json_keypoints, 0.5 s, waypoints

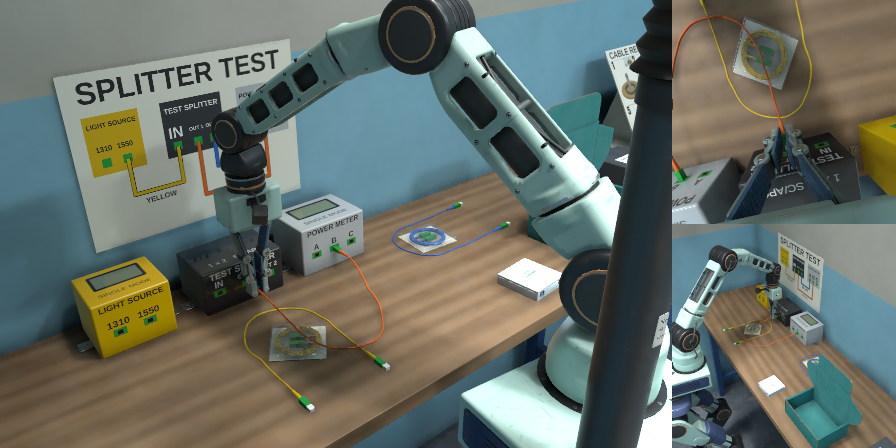R 534 259 56, 0 1 -100, -13 99 1, 8. Base. Camera -343 555 617, 79 -41 -45, -48 -88 -4
{"arm": {"points": [533.7, 257.9, 175.8, 535.5, 245.2, 55.7, 531.8, 272.9, 55.9]}, "base": [0.0, 0.0, 0.000]}

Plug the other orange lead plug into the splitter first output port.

{"arm": {"points": [547.4, 259.6, 175.6, 548.2, 250.7, 55.5, 545.4, 271.2, 55.8]}, "base": [0.0, -0.2, 0.000]}
